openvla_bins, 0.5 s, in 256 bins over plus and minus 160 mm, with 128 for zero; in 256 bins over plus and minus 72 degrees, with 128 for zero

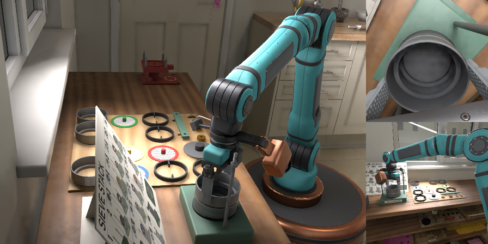R 83 154 929, -7 90 44, 51 -34 79, 105. Camera 647, 7 -89 -44

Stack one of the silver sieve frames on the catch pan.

128 130 128 128 128 128 255
